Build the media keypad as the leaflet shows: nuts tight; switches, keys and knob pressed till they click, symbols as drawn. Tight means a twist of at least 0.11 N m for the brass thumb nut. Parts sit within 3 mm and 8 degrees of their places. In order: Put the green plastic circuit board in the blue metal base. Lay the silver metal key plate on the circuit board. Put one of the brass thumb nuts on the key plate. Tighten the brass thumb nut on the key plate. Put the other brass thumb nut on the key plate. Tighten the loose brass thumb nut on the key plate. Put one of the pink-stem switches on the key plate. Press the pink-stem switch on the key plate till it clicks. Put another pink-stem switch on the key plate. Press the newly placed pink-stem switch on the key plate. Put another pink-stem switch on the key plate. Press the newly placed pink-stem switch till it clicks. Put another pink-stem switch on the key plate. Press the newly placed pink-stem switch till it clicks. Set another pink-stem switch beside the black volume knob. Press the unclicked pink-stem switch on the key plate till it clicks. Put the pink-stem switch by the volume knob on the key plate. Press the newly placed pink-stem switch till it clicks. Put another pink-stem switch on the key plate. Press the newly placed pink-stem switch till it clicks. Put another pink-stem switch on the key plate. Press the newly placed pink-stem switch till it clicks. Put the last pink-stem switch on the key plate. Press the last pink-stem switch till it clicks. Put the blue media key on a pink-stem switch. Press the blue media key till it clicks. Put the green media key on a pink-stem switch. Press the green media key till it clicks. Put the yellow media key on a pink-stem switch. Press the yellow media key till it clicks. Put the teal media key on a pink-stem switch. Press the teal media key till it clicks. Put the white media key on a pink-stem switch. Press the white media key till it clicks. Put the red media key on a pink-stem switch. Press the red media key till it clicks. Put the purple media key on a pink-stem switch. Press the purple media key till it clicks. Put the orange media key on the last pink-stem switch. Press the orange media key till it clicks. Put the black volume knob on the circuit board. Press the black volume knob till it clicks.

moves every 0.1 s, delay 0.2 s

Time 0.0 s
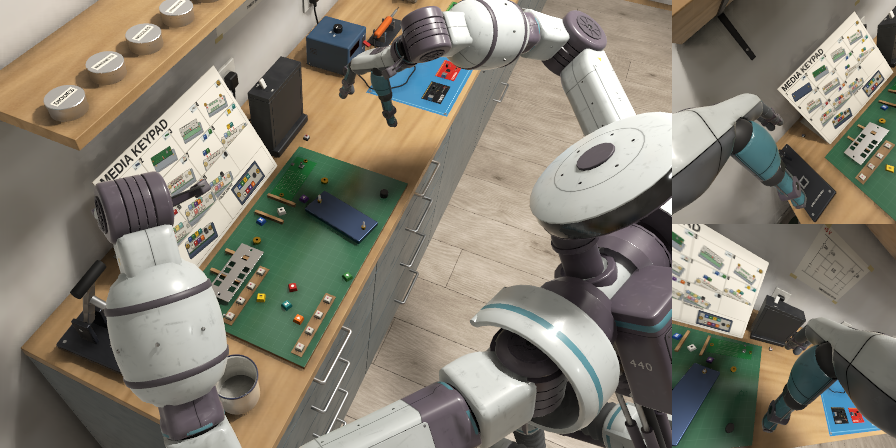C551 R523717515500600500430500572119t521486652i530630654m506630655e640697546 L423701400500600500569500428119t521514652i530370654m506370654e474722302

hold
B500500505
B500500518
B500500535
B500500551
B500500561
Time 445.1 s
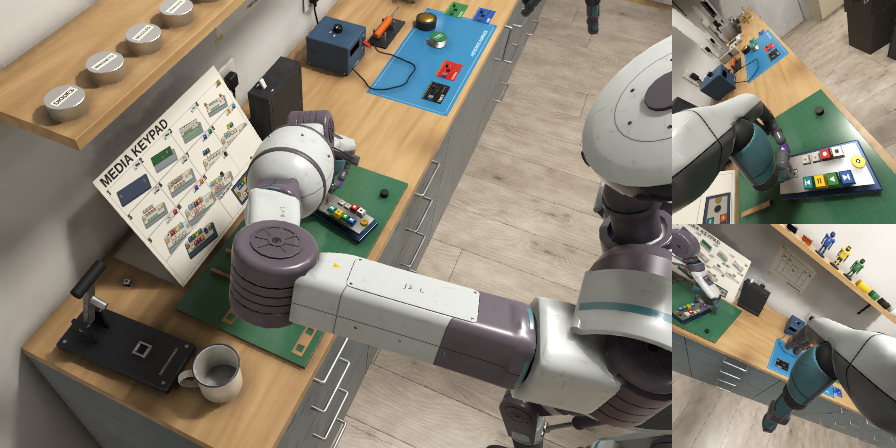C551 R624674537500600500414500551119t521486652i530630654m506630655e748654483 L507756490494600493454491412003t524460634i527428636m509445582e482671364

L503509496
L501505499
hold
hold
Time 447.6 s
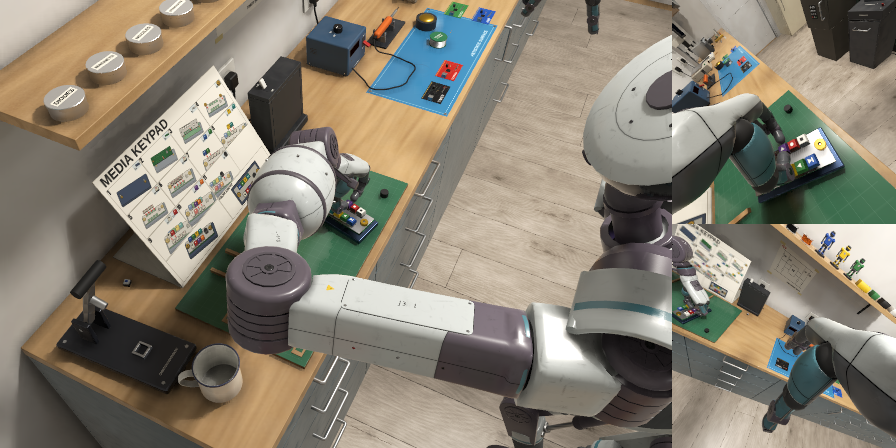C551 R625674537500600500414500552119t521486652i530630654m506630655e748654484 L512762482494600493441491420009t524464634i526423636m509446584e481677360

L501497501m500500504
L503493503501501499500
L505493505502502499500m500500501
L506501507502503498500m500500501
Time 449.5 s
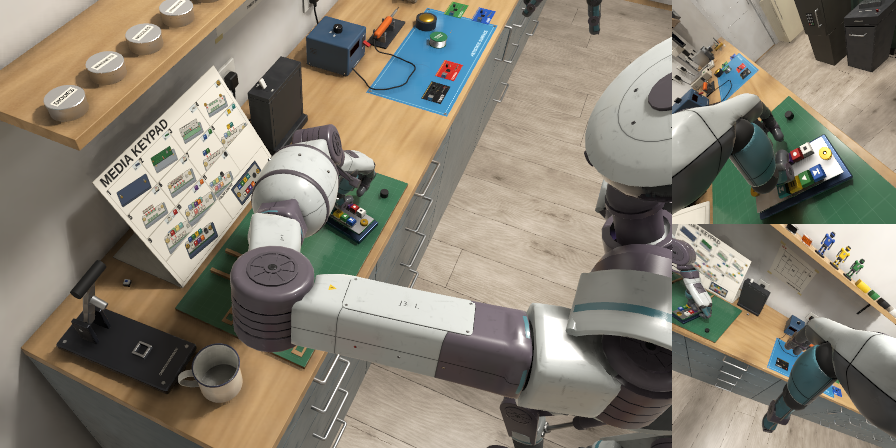C551 R625674536500600500414500552119t521486652i530630654m506630655e748654484 L515762486496600496437494422008t524461630i526420635m509446593e481680363

L494486490501500499500e497492486
L489488476502499498500t500502500e494495470
L483493463502498498500t499497495e492499455
L479497455502497498500t499495494e493502448
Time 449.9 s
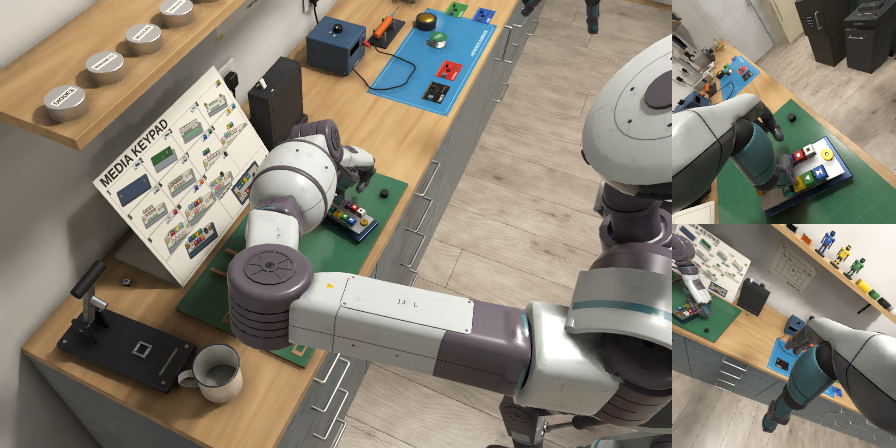C551 R625674537500600500414500552119t521486652i530630654m506630655e748654483 L515758485496600496437494423015t525468639i526420635m509446593e481677360

L478499452502497498500e496504446
L478500453502497498500e498504445
L478501453502497498500e501505446
L478502452501497498500e504507446
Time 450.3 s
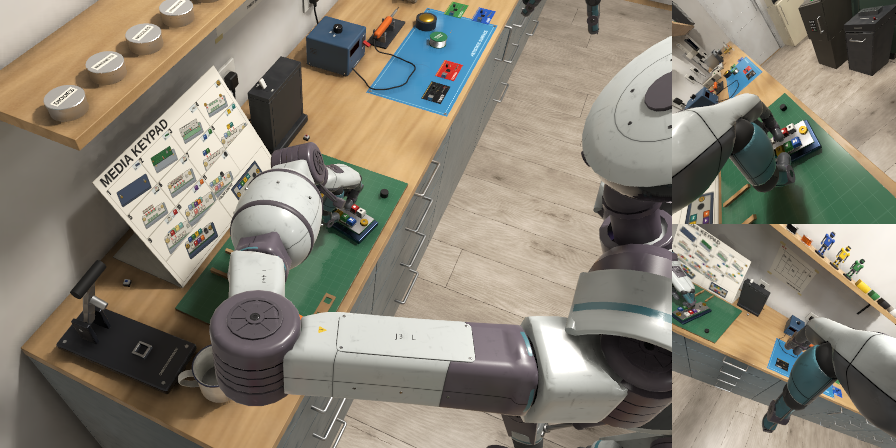C551 R625674537500600500414500551119t521486652i530630654m506630655e748654483 L507756466499600499440499420011t524464634i526420635m509446593e478677339

L477499452502497498500e507504446
L479502451502497498500e509506447
L478501452502497498500e511506449
L478500453501497498500e513505452
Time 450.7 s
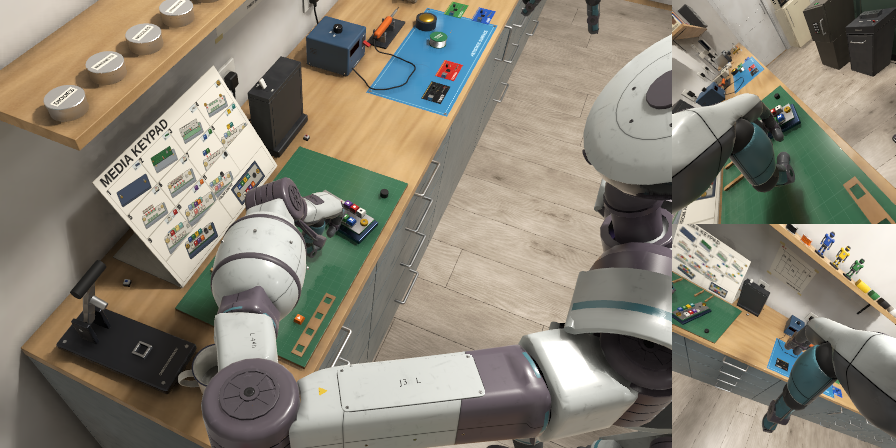C551 R625674537500600500414500552119t521486652i530630654m506630655e748654483 L497756446501600503444503417011t524464633i526420635m509446593e480680315

L478500453501497498500e515505454
L478501453501497498500e517505455
L481508459501497498500e516507462
L487518471501498499500e511509477
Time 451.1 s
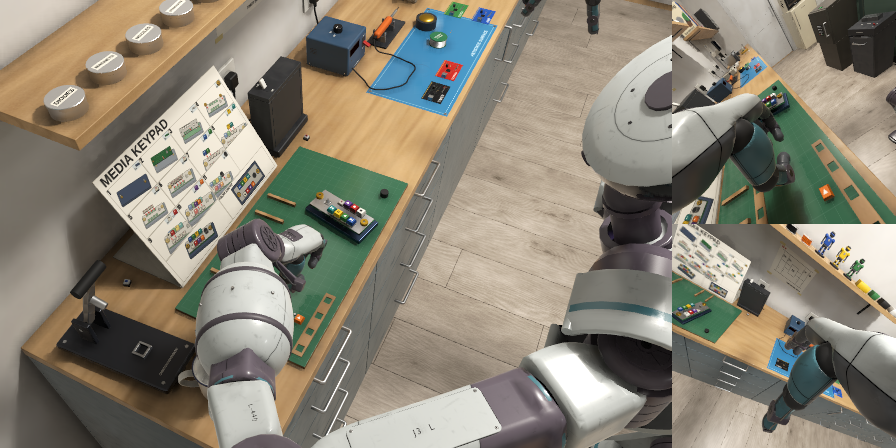C551 R625674537500600500414500552119t521486652i530630654m506630655e748654483 L488756425503600507448507415011t524464633i526420635m509446593e485682293

L493524484
L497522494
L499514500
hold
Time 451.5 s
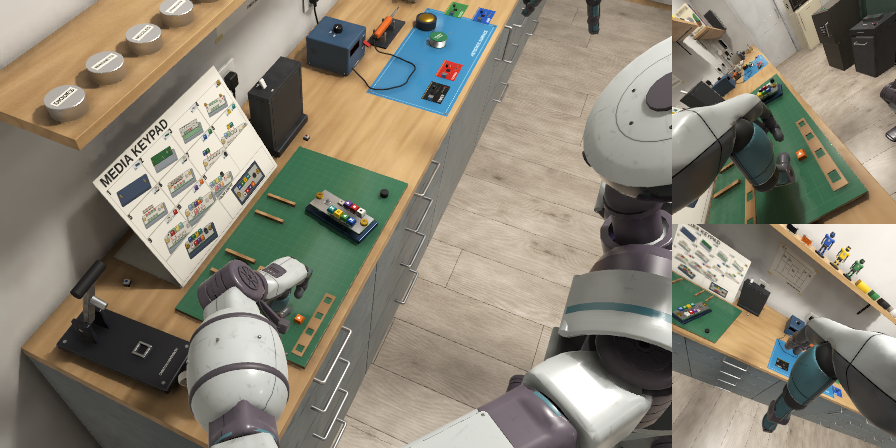C551 R625674536500600500414500552119t521486652i530630654m506630655e748654483 L482763412505599509451510414011t524464633i526420635m509446593e491686281

L500500500
hold
hold
hold
